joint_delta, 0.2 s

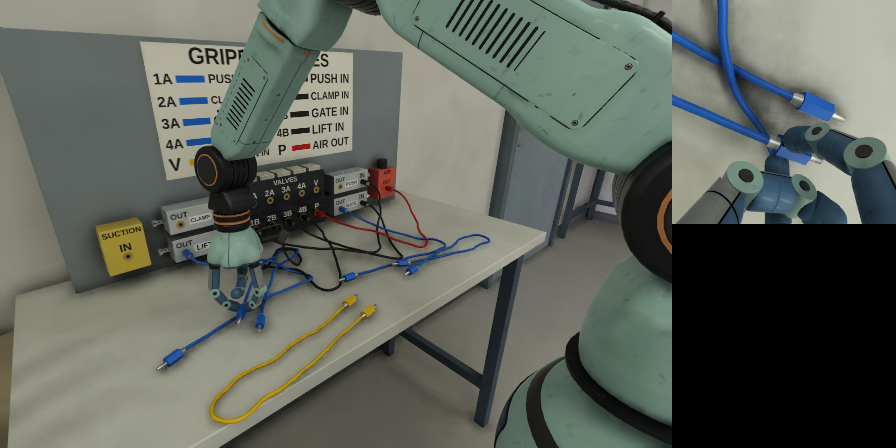R joints -18 43 91 2 41 -126, 489 181 37, -7 4 -100, -79 60 8, 18, tips 0 28 102, 12 2 144, -11 1 143. Torso joints 281. Base. Camera -42 385 413, 72 -58 -37, -63 -78 -1

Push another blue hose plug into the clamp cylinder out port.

R500500500500500500485t500500500i486497493m514498492 B500500500
